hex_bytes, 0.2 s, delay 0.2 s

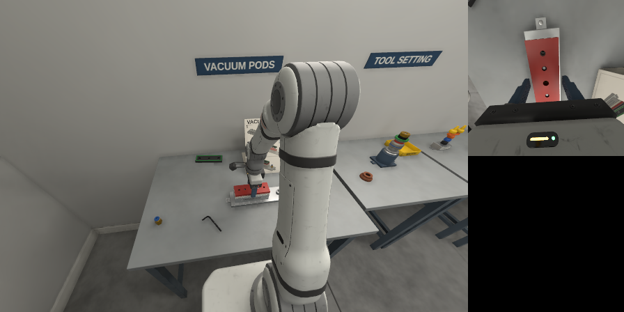R 81 614 465, 0 100 0, -13 0 99, 66. Base. Camera 691, 0 67 74, 100 0 0

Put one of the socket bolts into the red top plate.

74180371180380081CC3F800800800
